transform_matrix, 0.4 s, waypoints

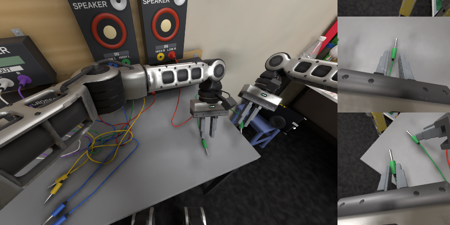R 399 -265 870, -49 41 -77, 39 89 22, 12. L 358 -132 856, -47 -5 -88, -10 100 0, 23. Base. Head 0 49. Camera 118 0 1244, 66 0 -75, 0 -100 0
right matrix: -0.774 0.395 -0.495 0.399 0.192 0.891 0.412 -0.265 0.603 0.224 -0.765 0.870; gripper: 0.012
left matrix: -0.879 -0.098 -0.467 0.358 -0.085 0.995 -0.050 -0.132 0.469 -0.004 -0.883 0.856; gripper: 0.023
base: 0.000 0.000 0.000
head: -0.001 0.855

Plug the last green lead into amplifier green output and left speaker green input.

right matrix: -0.774 0.394 -0.495 0.399 0.191 0.892 0.410 -0.264 0.603 0.223 -0.766 0.870; gripper: 0.000
left matrix: -0.878 -0.092 -0.469 0.352 -0.081 0.996 -0.044 -0.130 0.471 0.000 -0.882 0.814
